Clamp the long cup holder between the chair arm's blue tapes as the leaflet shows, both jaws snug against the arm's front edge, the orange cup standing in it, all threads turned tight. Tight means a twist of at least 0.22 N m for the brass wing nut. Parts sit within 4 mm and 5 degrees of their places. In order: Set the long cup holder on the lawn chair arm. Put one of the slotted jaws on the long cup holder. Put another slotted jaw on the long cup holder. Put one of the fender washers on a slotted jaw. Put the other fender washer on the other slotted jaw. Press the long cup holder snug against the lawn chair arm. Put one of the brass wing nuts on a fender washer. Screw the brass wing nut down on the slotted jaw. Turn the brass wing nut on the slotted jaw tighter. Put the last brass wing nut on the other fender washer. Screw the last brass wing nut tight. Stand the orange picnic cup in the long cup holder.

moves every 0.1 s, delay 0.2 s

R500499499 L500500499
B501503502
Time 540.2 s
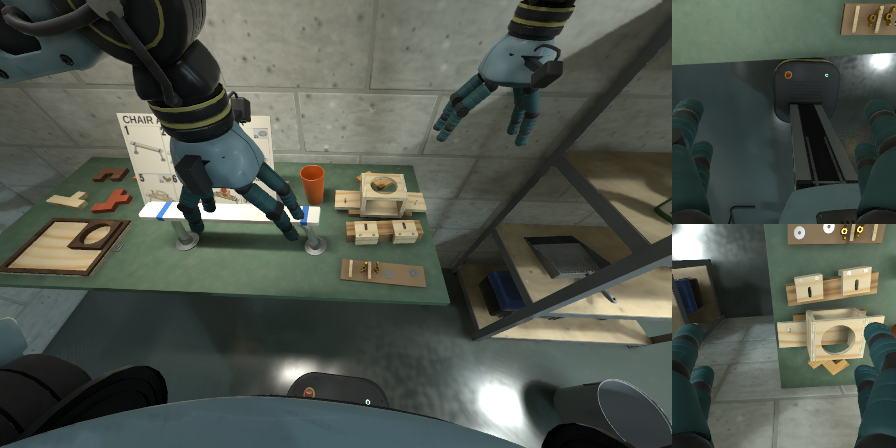C552 R563553345500600500400500510112t519434631i519566631m481566631r481434631e592512275 L469560299500600500600500491112t519566631i519434631m481434631r481566631e396519280

B503511507
R498500499 B505523513
L495500500 B507534519
B509544525
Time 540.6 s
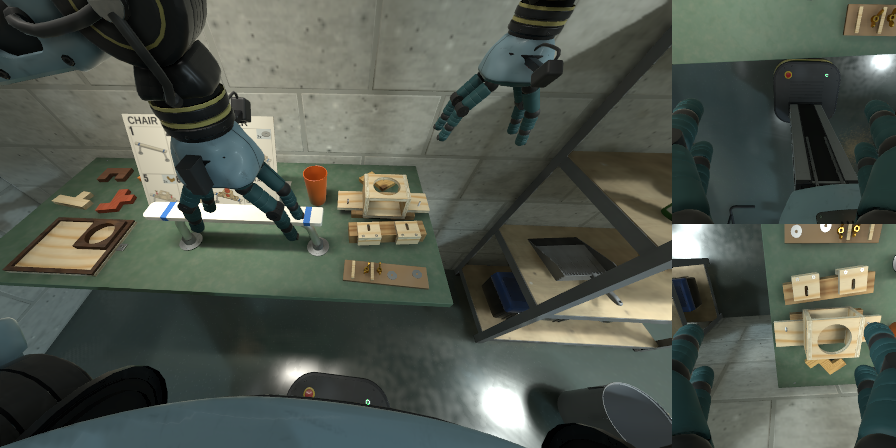C552 R563553345499600500400499510112t519434631i519566631m481566631r481434631e591512275 L468560300500600500600500491112t519566631i519434631m481434631r481566631e395519281

B510551530
B511557533
B512561535
B512562536
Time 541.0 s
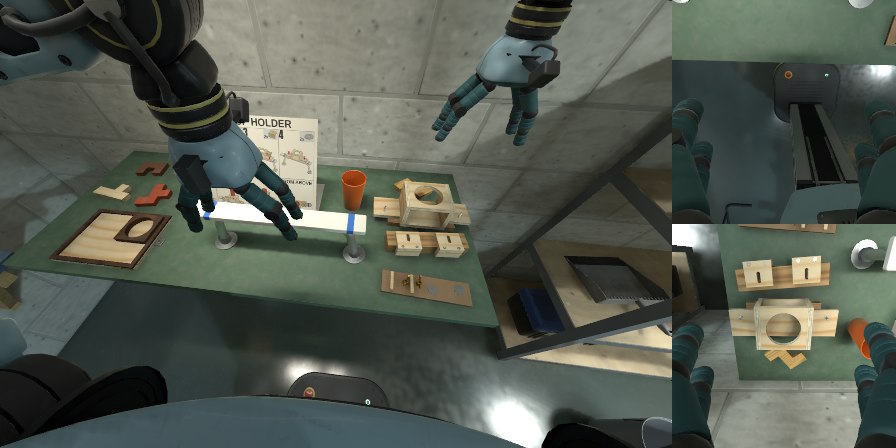C552 R563553345500600500400500510112t519434631i519566631m481566631r481434631e595512273 L468561299500600500600500491112t519566631i519434631m481434631r481566631e399520280

B512561536
B511558534
B510552531
B509545526
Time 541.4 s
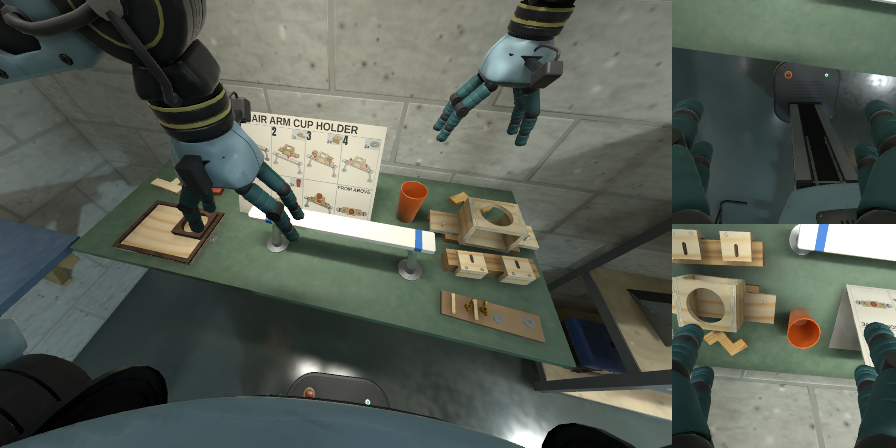C552 R563553345500600500400500510112t519434631i519566631m481566631r481434631e596512272 L469560299500600500600500491112t519566631i519434631m481434631r481566631e400519280

B508536521
B506525515
B503513508
hold
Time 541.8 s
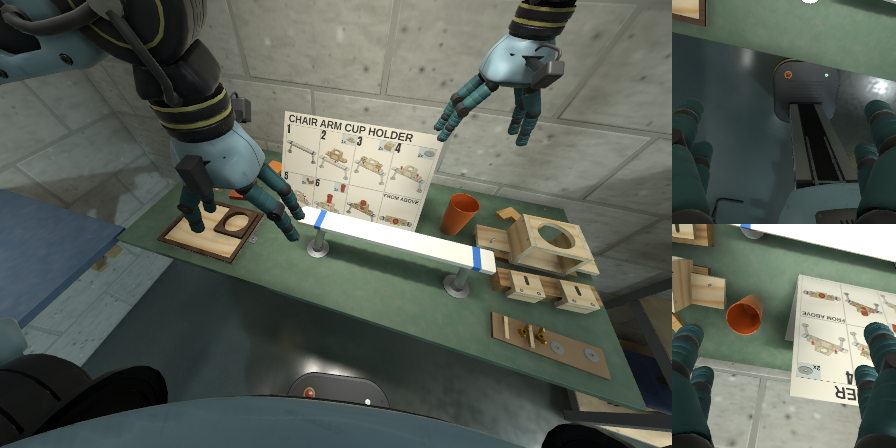C552 R564553344500600500400500510112t519434631i519566631m481566631r481434631e595512273 L469561299501600500600499491112t519566631i519434631m481434631r481566631e399519280

hold
hold
hold
hold
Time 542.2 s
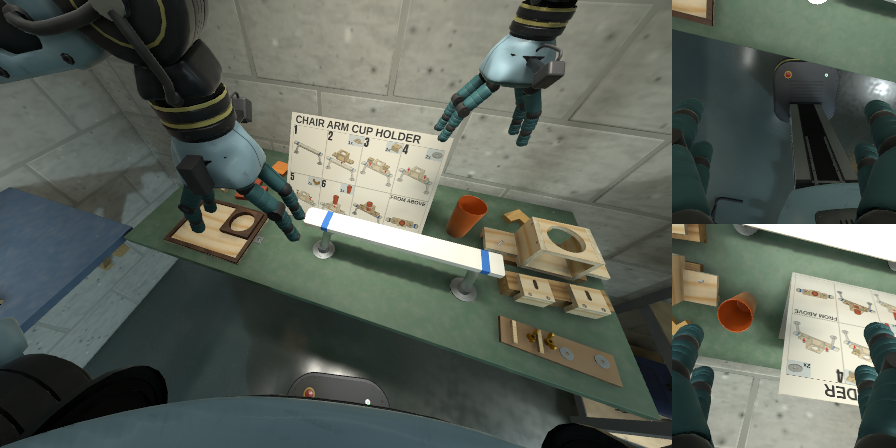C552 R563553345500600500400500510112t519434631i519566631m481566631r481434631e592512275 L469560299500600500600500491112t519566631i519434631m481434631r481566631e396519281

hold
hold
hold
hold
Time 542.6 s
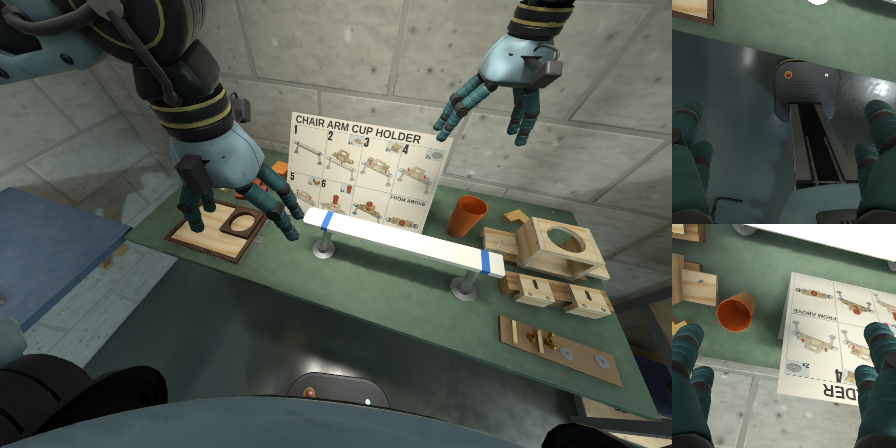C552 R563553345500600500400500510112t519434631i519566631m481566631r481434631e592512275 L469560299500600500600500491112t519566631i519434631m481434631r481566631e396519280

hold
hold
R508500497500499500500
R518502495500497500500
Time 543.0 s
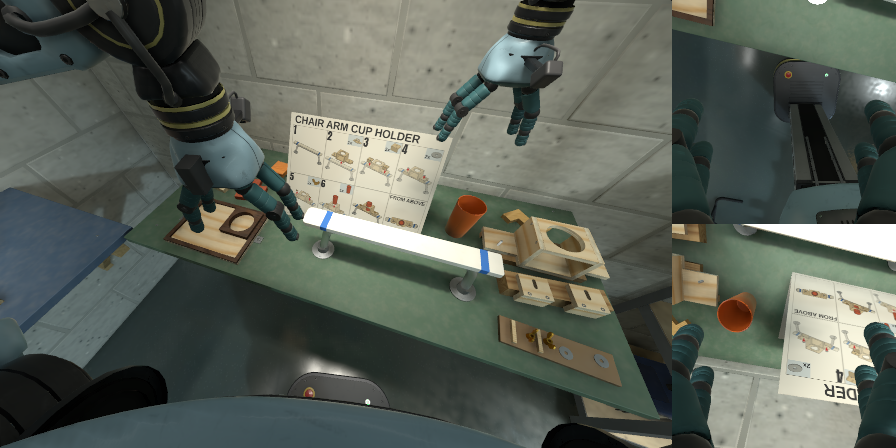C552 R563553345500600500400500510112t519434631i519566631m481566631r481434631e592512275 L469560299500600500600500491112t519566631i519434631m481434631r481566631e396519280

R533512491500491500500
R544524489500484500500
R550533488500478500500
R551535488500475500500
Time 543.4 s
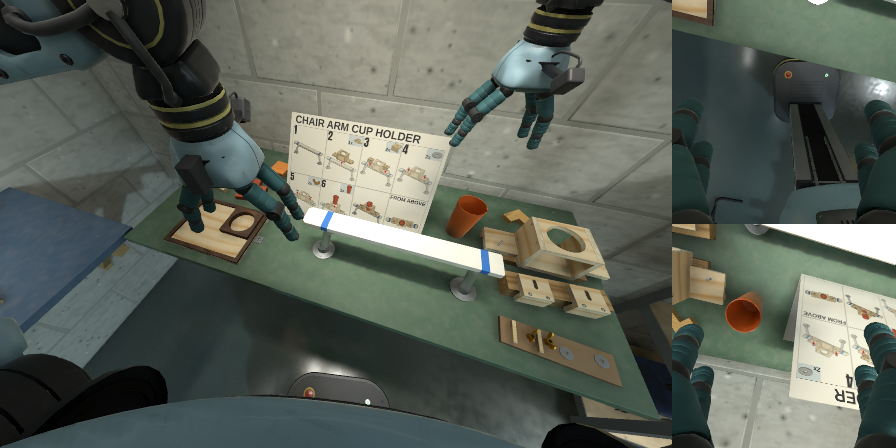C552 R571555343500600500400500503112t519434631i519566631m481566631r481434631e596513273 L469560299500600500600500491112t519566631i519434631m481434631r481566631e396519280

R548534489500473500500
R545532489500472499500
R542530490500472499500
R541529490500472499500
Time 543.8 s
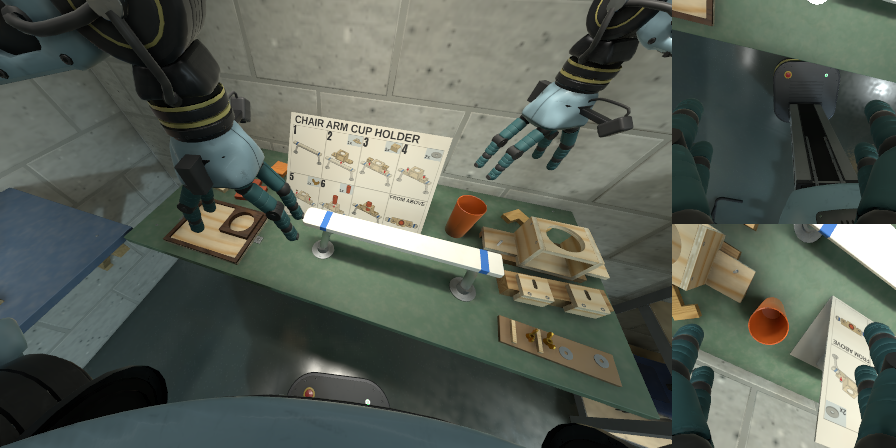C552 R588568340499600500404499472112t519434631i519566631m481566631r481434631e607521267 L469560299500600500600500491112t519566631i519434631m481434631r481566631e396519280

R541529490500472499500e515516487
R541529490500472499500e513515487
R541529490500472500500e513519488
R542530489500472500500e513522489
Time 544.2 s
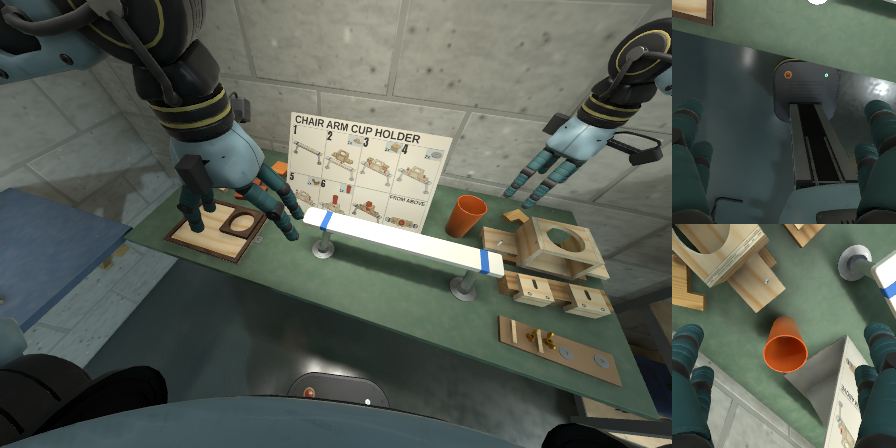C552 R603579337500600500420500441112t519434631i519566631m481566631r481434631e615528262 L469560299500600500600500491112t519566631i519434631m481434631r481566631e396519280

R545531489500473499500
R547533489501473499500
R549534489501475499500
R548534489501477499500
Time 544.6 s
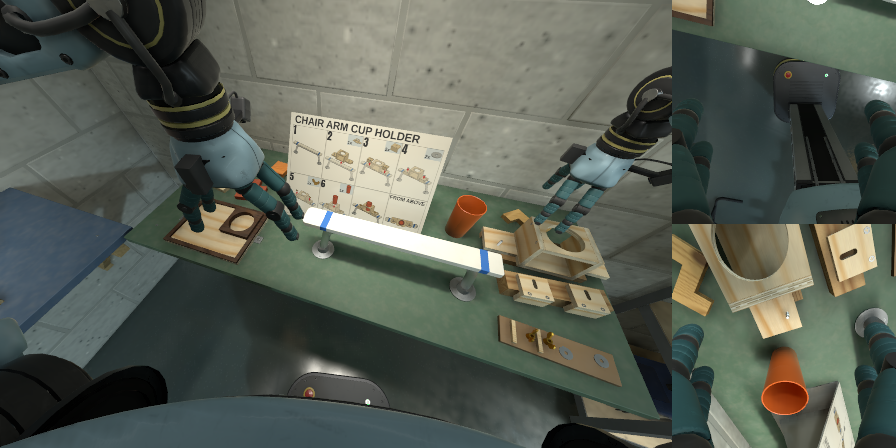C552 R619590333499600500444499417112t519434631i519566631m481566631r481434631e619535257 L469560299500600500600500491112t519566631i519434631m481434631r481566631e396519280

R539531490500484499500
R528526492500490499500
R515516496
hold
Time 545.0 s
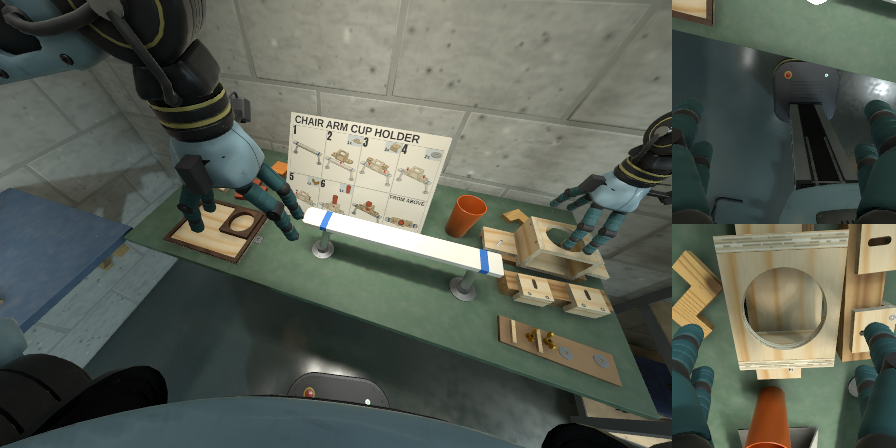C552 R635602330499600499467499405112t519434631i519566631m481566631r481434631e622541255 L469560300500600500600500491112t519566631i519434631m481434631r481566631e395519281

R500501499
hold
hold
hold
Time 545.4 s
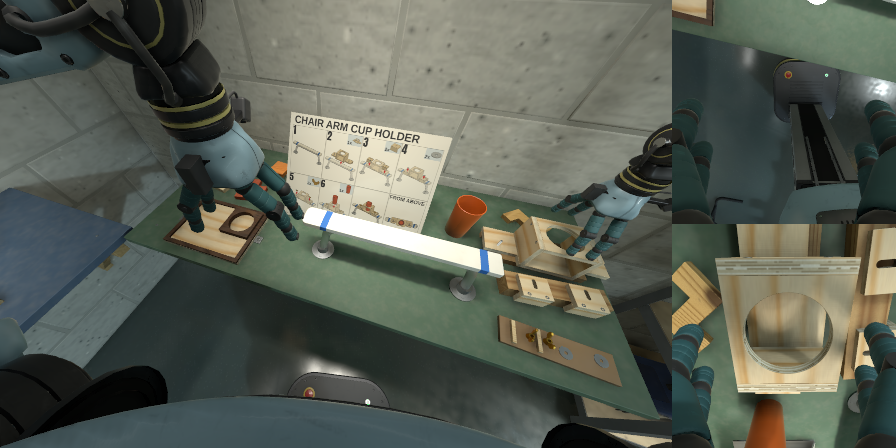C552 R638606330500600500470500405112t519434631i519566631m481566631r481434631e622542255 L469560299500600500600500491112t519566631i519434631m481434631r481566631e396519280

hold
R498498499
hold
R498498499
R498498499
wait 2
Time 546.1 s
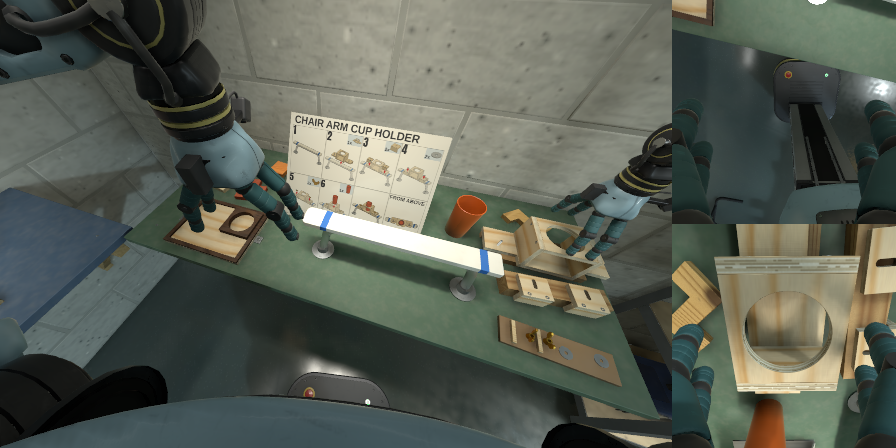C552 R638605330500600500469500405112t519434631i519566631m481566631r481434631e622542255 L469560300500600500600500491112t519566631i519434631m481434631r481566631e396519281

hold
R500505497
R502512496
R502517495
R501518496
R500518498
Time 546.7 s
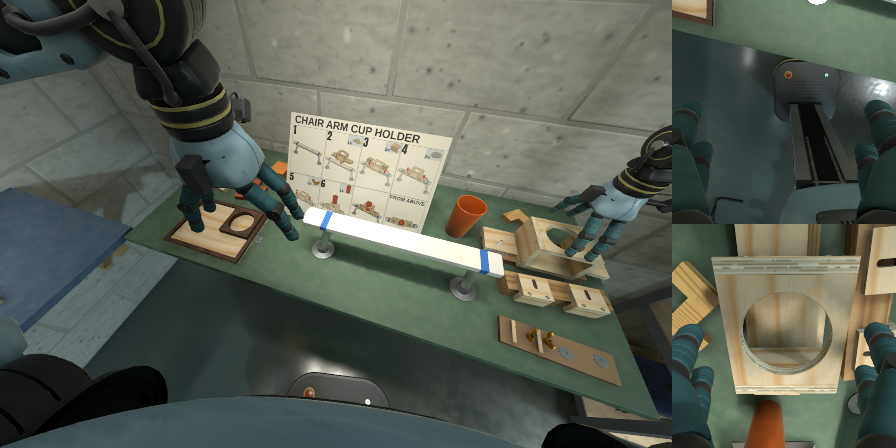C552 R638607329500600500469500405112t519434631i519566631m481566631r481434631e622543255 L469560300500600500600500491112t519566631i519434631m481434631r481566631e396519280

R499517498
R499511499
hold
hold
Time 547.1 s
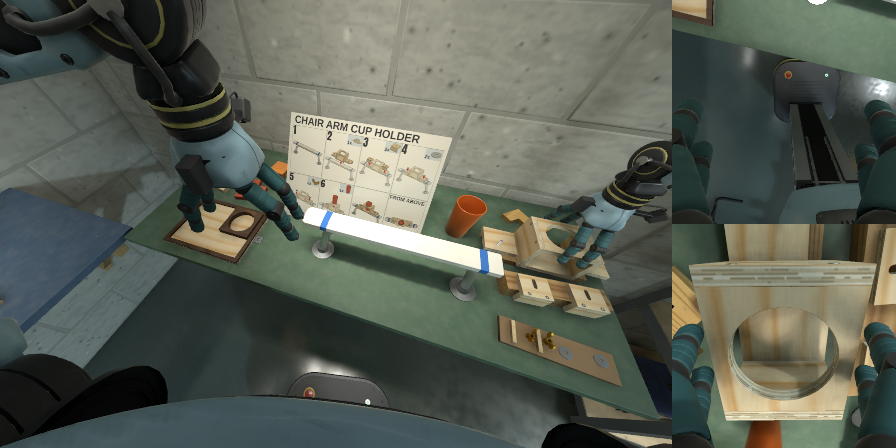C552 R638614328500600500469500405112t519434631i519566631m481566631r481434631e622545255 L469560300500600500600500491112t519566631i519434631m481434631r481566631e396519280

hold
R499499499t500505500i500495500m500495500r500505500
hold
Rt500505500r500505500
Rt500506502i500491503m500491503r500510503
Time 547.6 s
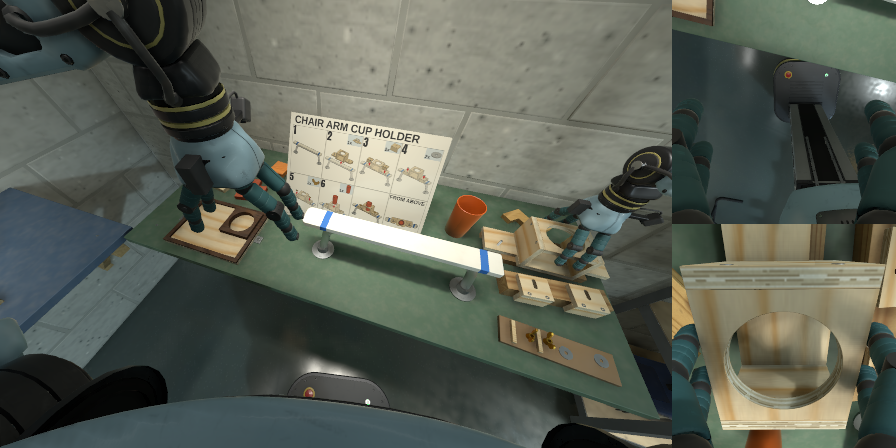C552 R638615328500600500469500405112t519436631i519564631m481564631r481436631e622545255 L469560299500600500600500491112t519566631i519434631m481434631r481566631e396519280

Rt500521505i500467505m500467505r500533505
Rt500536503i500444499m500444499r500555499
Rt500541501i500438494m500438494r500562495
Ri500440494m500440494r500560494
Ri500439493m500440493r500560494
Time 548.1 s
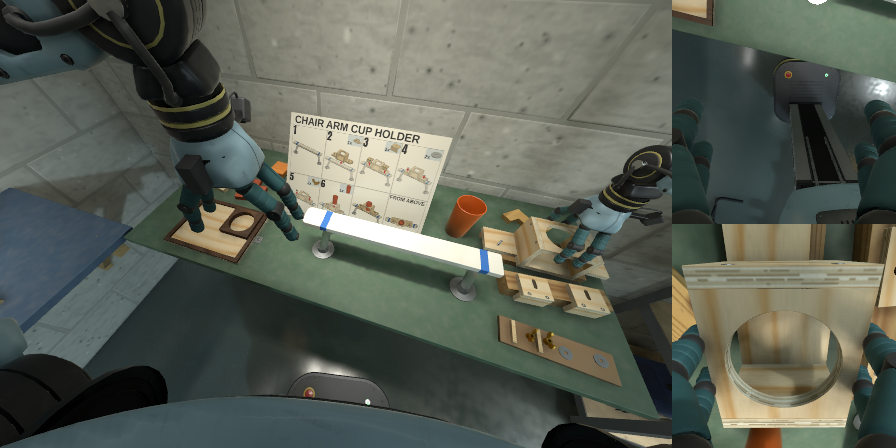C552 R639615329500600500469500405102t519441632i519559633m481559633r481441632e623545255 L469560300500600500600500491112t519566631i519434631m481434631r481566631e396519281

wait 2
R499500499 L499498499
R499495499e500497500 L499493499e500494500
R499487499e500490500 L499486499e500486501
R499478499e500480500 L499478499e500478501
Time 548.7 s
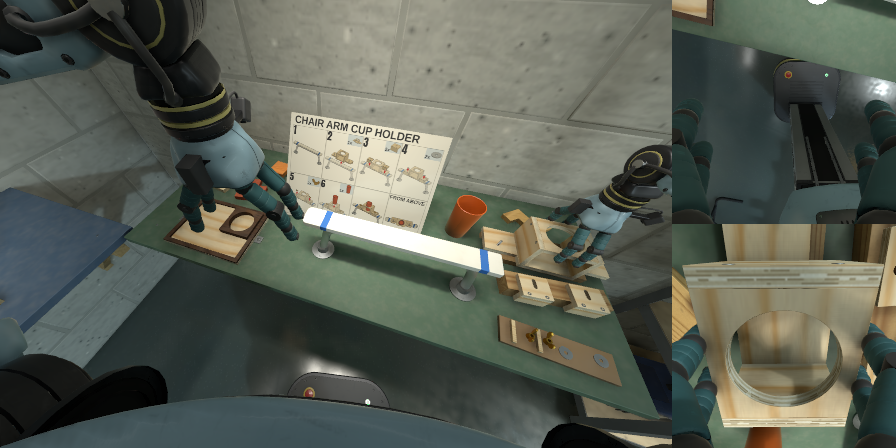C552 R639615329500600500469500405100t519442632i519558633m481558633r481442632e622545255 L469560300500600500600500491112t519566631i519434631m481434631r481566631e396519281

R499470498e500474500 L498472498e501474501
R498464498e500471500 L498468498e502472500
R498466498e500473500 L498470498e502473500
R499470499e499474501 L499474499e501475501
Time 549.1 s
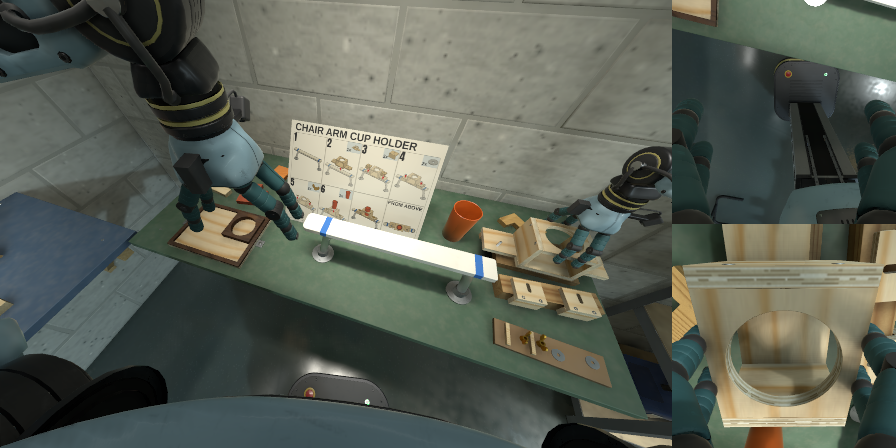C552 R638616328500600500469500405100t519442632i519558633m481558633r481442632e622546254 L468560299500600500600500491112t519566631i519434631m481434631r481566631e395519280

R499474499e499475502 L499476499e501476501
R499474499e499476502 L499476499e501476501
R498473499e500476501 L498475498e500476501
R498472499e500475501 L498474498e500475501
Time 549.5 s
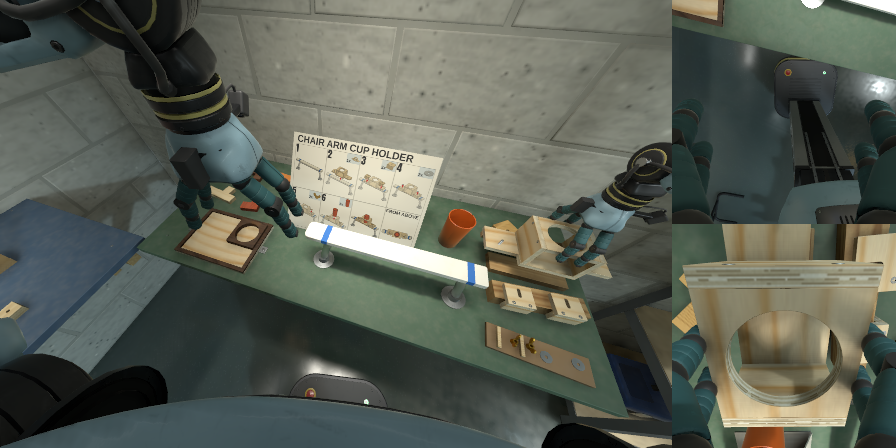C552 R638614328500600500469500405100t519442632i519558633m481558633r481442632e622545254 L469559299500600500600500491112t519566631i519434631m481434631r481566631e396519280

R498472498e499474502 L498475498e500474501
R498471499e499473502 L498474499e501474501
R499473499e499474502 L498475499e501475501
R499476499e499475502 L498478499e500476501
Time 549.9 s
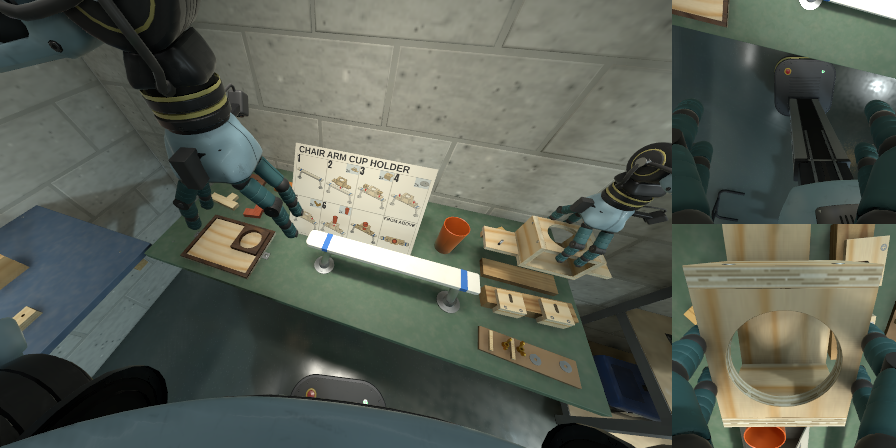C552 R638614328500600500469500405100t519442632i519558633m481558633r481442632e622546254 L469559299500600500600500491112t519566631i519434631m481434631r481566631e396519280

R499482499e499478502 L498484499e500479501
R498488498 L498491498
hold
hold
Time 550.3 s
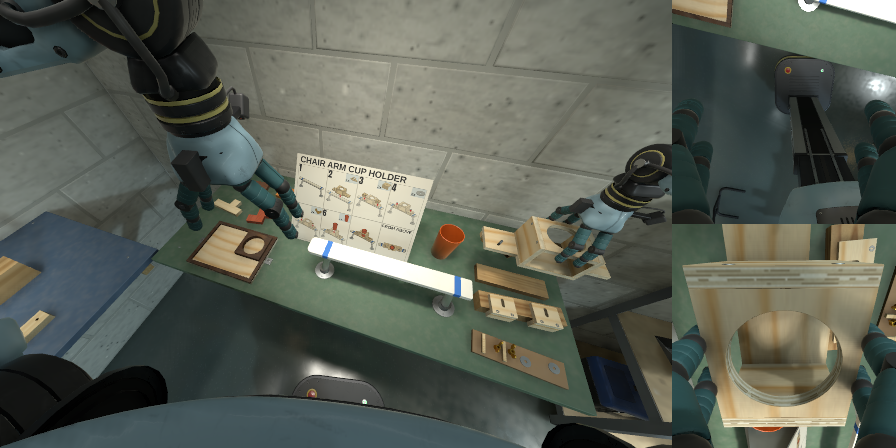C552 R638615328500600500469500405100t519442632i519558633m481558633r481442632e622546254 L468560299500600500600500491112t519566631i519434631m481434631r481566631e395519280

R499497499
L499499499
hold
R497497499
R484495498
R468492497
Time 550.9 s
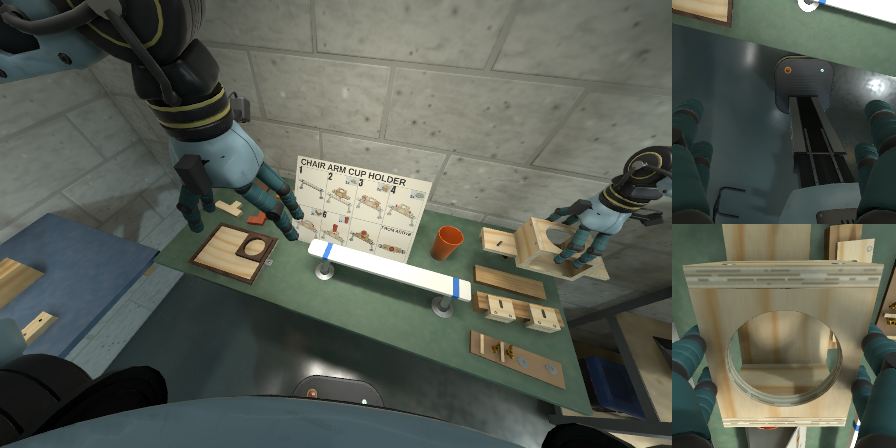C552 R638615328500600500469500405100t519442632i519558633m481558633r481442632e622546254 L469560299500600500600500491112t519566631i519434631m481434631r481566631e395519280

R451490496
R441488496
R435488496
R433487496e498493504
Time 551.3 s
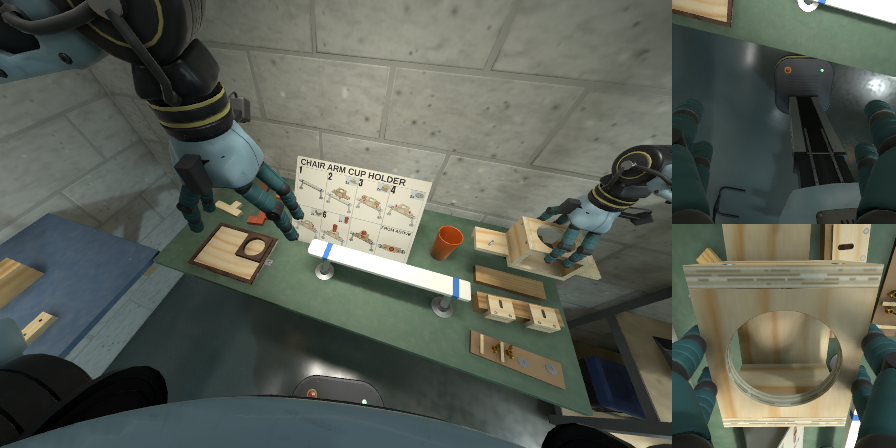C552 R629614328500600500469500405100t519442632i519558633m481558633r481442632e623545252 L468560299500600500600500491112t519566631i519434631m481434631r481566631e395519280

R432487496e496490508
R432487495e494490513
R433488495e492489516
R433488495e489488521
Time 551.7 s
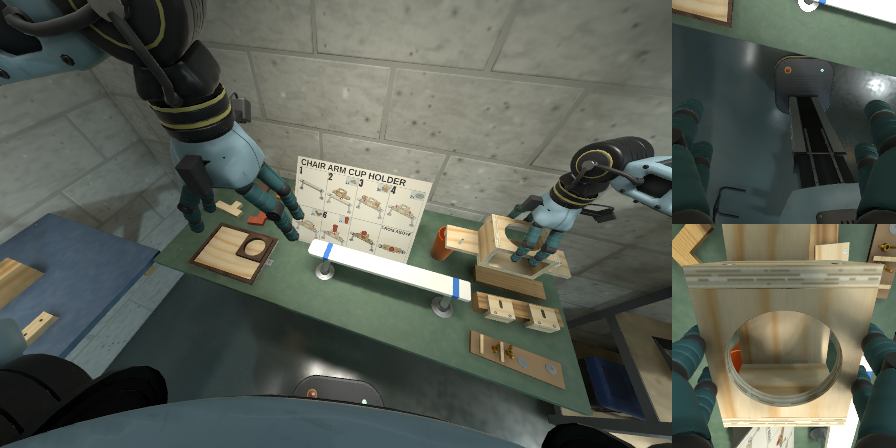C552 R607610327501600500469500405100t519442632i519558633m481558633r481442632e623544252 L469561299500600500600500491112t519566631i519434631m481434631r481566631e396519280

R433488495
R432488495
R432488496
R432488496
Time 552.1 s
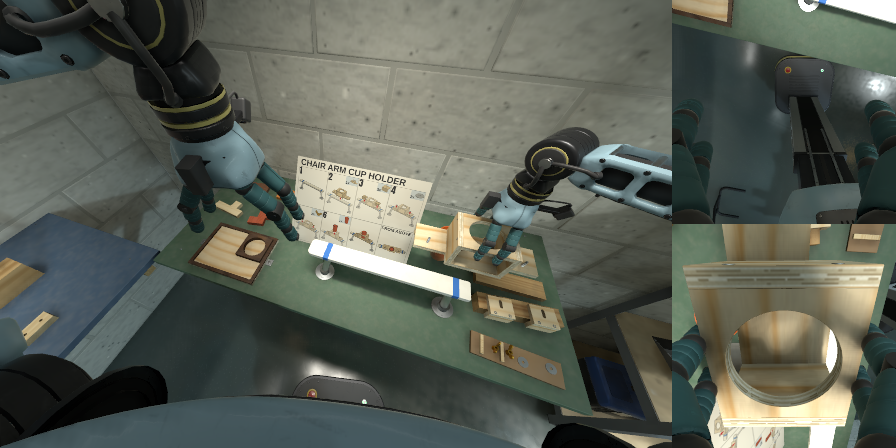C552 R584607325501600500469500405100t519442632i519558633m481558633r481442632e620539259 L469560299500600500600500491112t519566631i519434631m481434631r481566631e396519280

R433489496e473486533
R433490495e469486533
R433495495e465489534
R435501495e463493533
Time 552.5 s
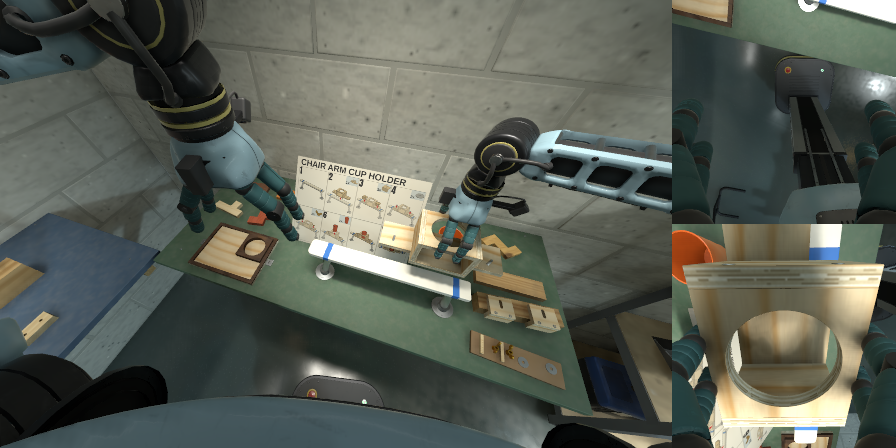C552 R560603324501600500469500405100t519442632i519558633m481558633r481442632e612535270 L469560299500600500600500491112t519566631i519434631m481434631r481566631e396519280

R450512496e469500527
R467520497e479506519
R485517498e489507511
R495509498e497504504
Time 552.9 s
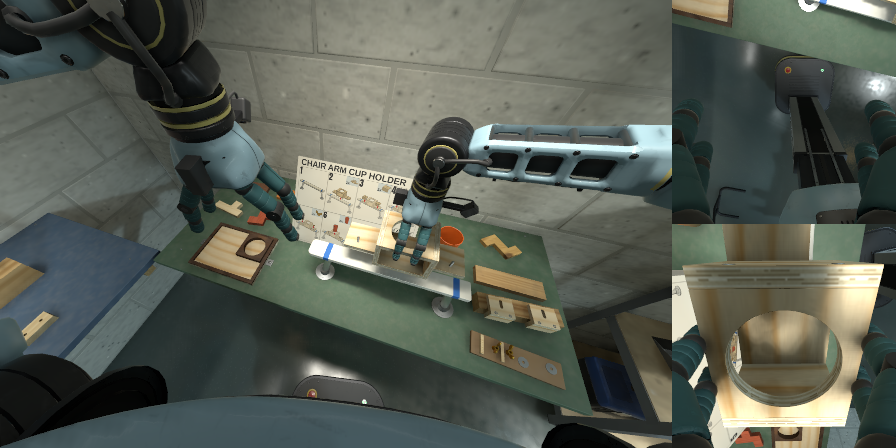C552 R538604323501600500469500405100t519442632i519558633m481558633r481442632e600532281 L469560299500600500600500491112t519566631i519434631m481434631r481566631e396519280

hold
hold
hold
hold
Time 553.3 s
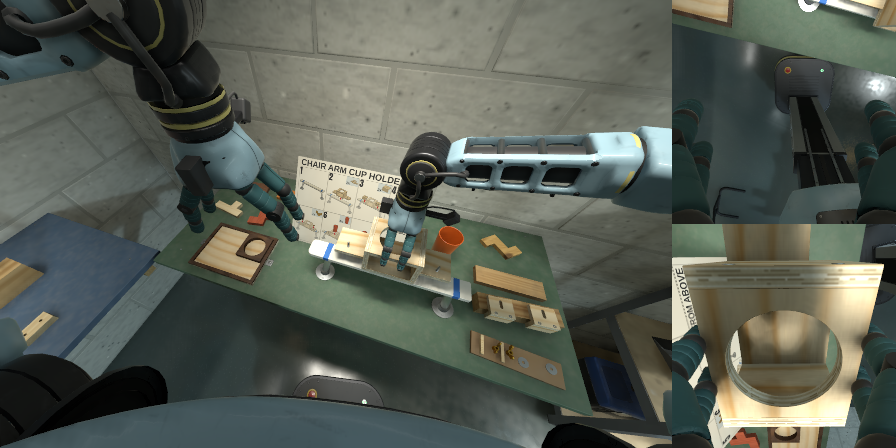C552 R534609322500600500469500405100t519442632i519558633m481558633r481442632e597534283 L469561299500600500600500491112t519566631i519434631m481434631r481566631e396519280

hold
hold
R501499499
hold
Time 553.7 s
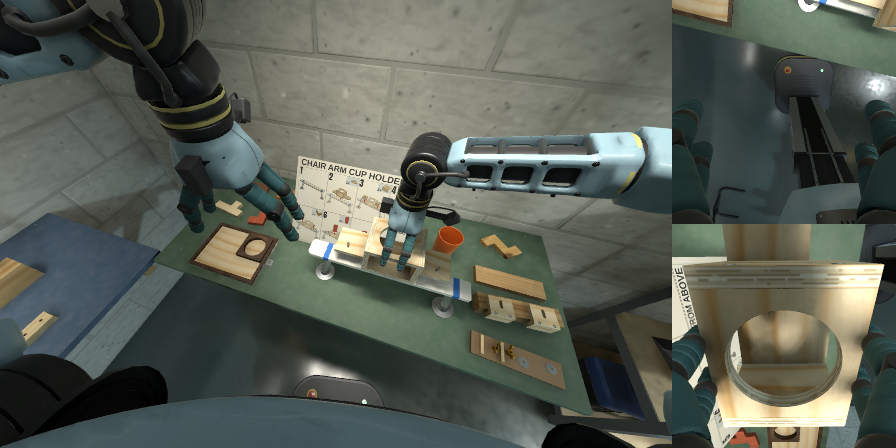C552 R534609323500600500469500405100t519442632i519558633m481558633r481442632e597534283 L469561299500600500600500491112t519566631i519434631m481434631r481566631e396519280

L500499498
hold
R500498498
hold
R501502498
R502510497
R503516496
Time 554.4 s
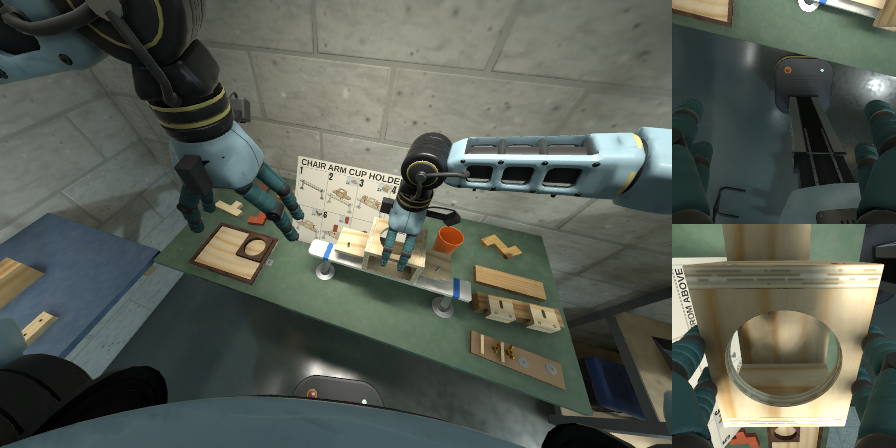C552 R535609323500600500469500405100t519442632i519558633m481558633r481442632e597534283 L469560299500600500600500491112t519566631i519434631m481434631r481566631e396519280

R502517497
R501514498
R500512498
R500509497
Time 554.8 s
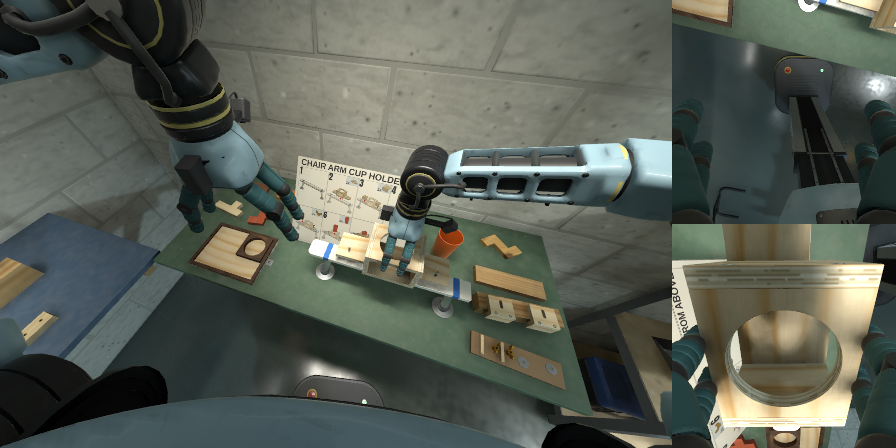C552 R535614322500600500469500405100t519442632i519558633m481558633r481442632e598536284 L469560299500600500600500491112t519566631i519434631m481434631r481566631e396519280

R499505496
R499502495
R499500495
hold
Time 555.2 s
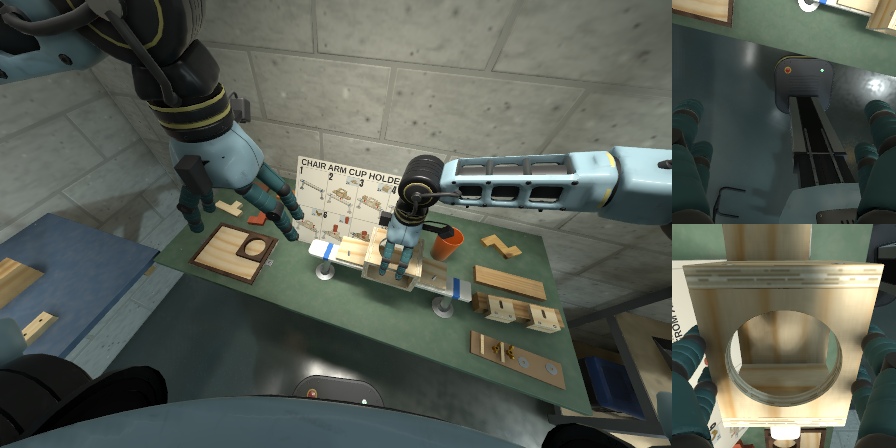C552 R535618321500600500469500405100t519442632i519558633m481558633r481442632e597538284 L469560299500600500600500491112t519566631i519434631m481434631r481566631e396519280

R500499497
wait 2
R500500497t500522503i500466502m500466502r500534502
Rt500502501i500497501m500497501r500503501
Rt500498500i500502500m500502500r500498500
Rt500497500i500503500m500503500r500497500
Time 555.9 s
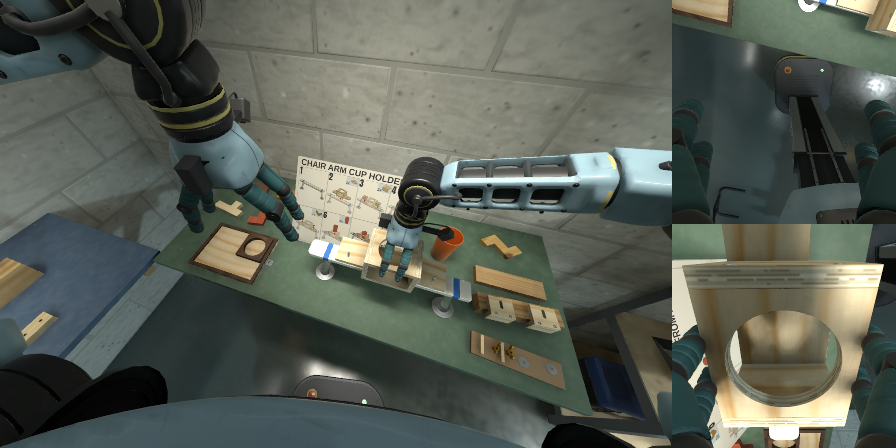C552 R535618321500600500469500405101t519441632i519559632m481558632r481441632e598538284 L469560299500600500600500491112t519566631i519434631m481434631r481566631e396519280

hold
Rr500500501
Rt500501501
hold
Rr500502502
Rr500503502
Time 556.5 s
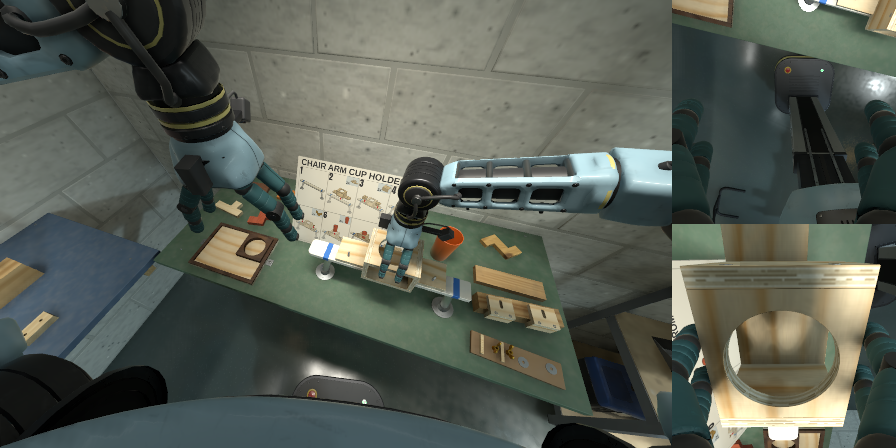C552 R535618321500600500469500405110t519436632i519562632m481562632r481435631e598538284 L469560299500600500600500491112t519566631i519434631m481434631r481566631e396519280

Rt500503502
Rr500504502
Rr500505501
R500501498
R500496498t500504501r500505501 L498499500
R500486498 L495498504
R503474497r500505502 L488503511
R511464496t500502500r500503501 L481515518
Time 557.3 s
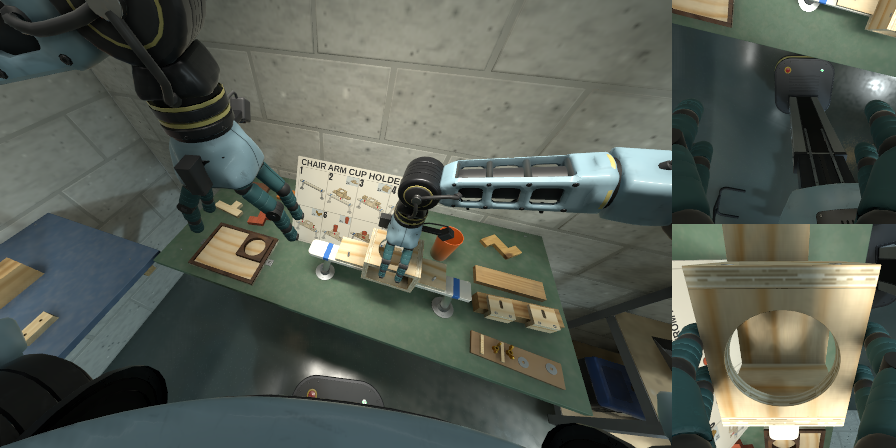C552 R535618321500600500469500405110t519436633i519562632m481562632r481437632e597537284 L468560299500600500600500491112t519566631i519434631m481434631r481566631e396519280

R524466493 L475527524
R541479490t500497499i500502500m500502500r500497499e529493471 L473533528
R554495488499499500500t500495498i500503499m500503499r500495498 L473534529
R561509486t500495498m500503499r500494498 L473534528
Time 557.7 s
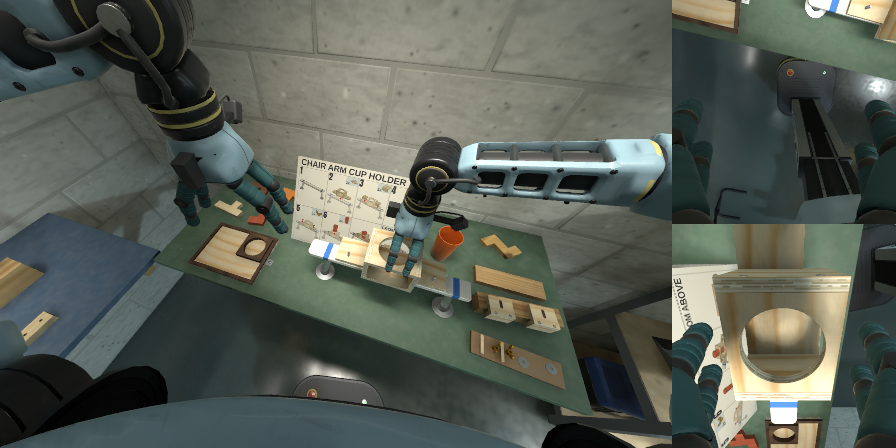C552 R539607320500600500469500405106t519440633i519562632m481562632r481441634e602534280 L463565306501600499600499491112t519566631i519434631m481434631r481566631e392524279

R562517486500498500500i500502499 L475531525
R561522485r500497499 L479526521
R559525485500498499500t500499500m500501500 L485518515
R558526486i500501500
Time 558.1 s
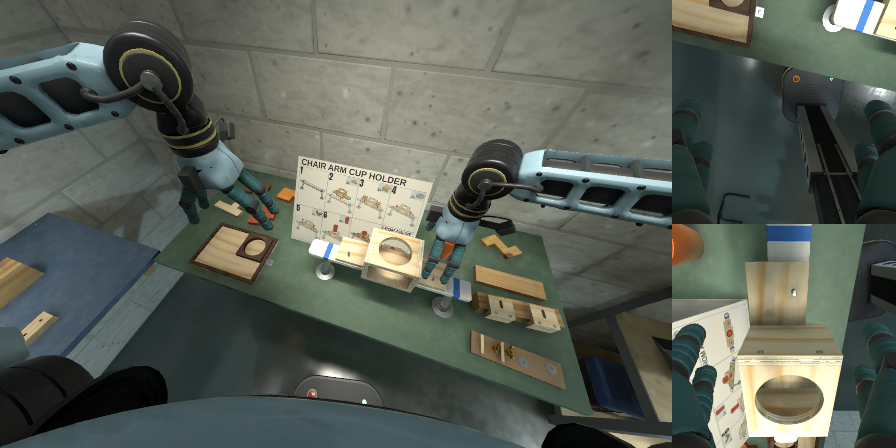C552 R558608316499600500471500404112t519435631i519565632m481565632r481436632e615537266 L453577316501600499600499491112t519566631i519434631m481434631r481566631e387532278

R557527486500498499500 L497503502
R558528486500498499500
R558530486500498499500
R557532486
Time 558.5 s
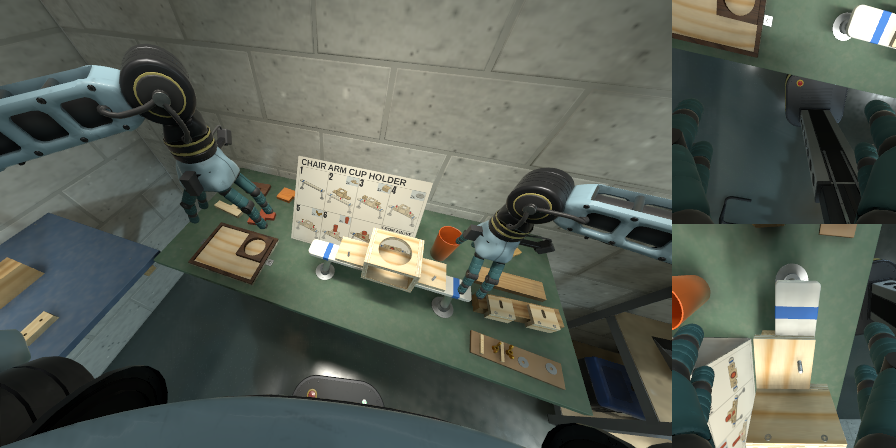C552 R579617311499600500473500404112t519434631i519566631m481566631r481434631e624544251 L449582320500600499600500491112t519566631i519434631m481434631r481566631e386535277

R555534487500498499500
R553537488
R549541488 L499500499
R544545489500499498500
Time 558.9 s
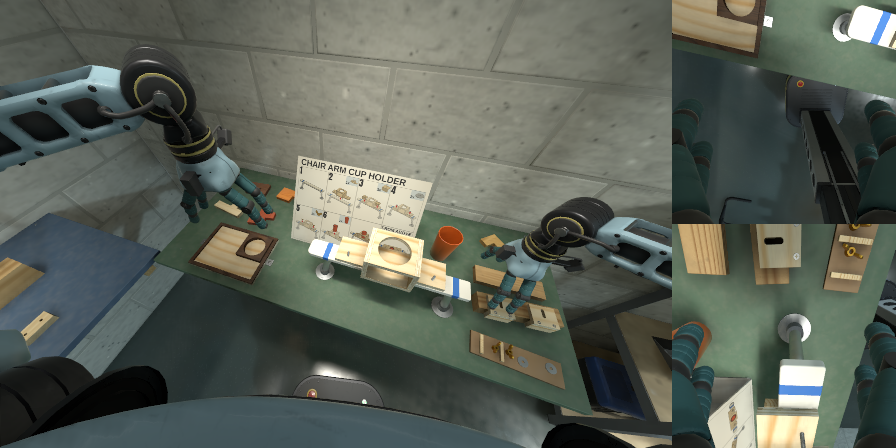C552 R599628307499600500475499403112t519434631i519566631m481566631r481434631e627551240 L449582320500600500600500491112t519566631i519434631m481434631r481566631e386535277

R534546491
R521543494501499499500e498509510
R510533496 Le501497500
R504519497
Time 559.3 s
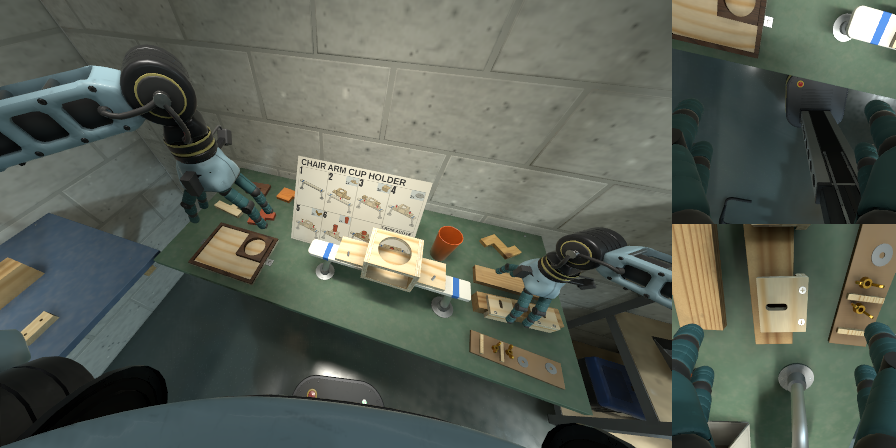C552 R615644304499600499476499403112t519434631i519566631m481566632r481434631e627554238 L449582320500600500600500491112t519566631i519434631m481434631r481566631e386535277

R501507498
hold
hold
hold
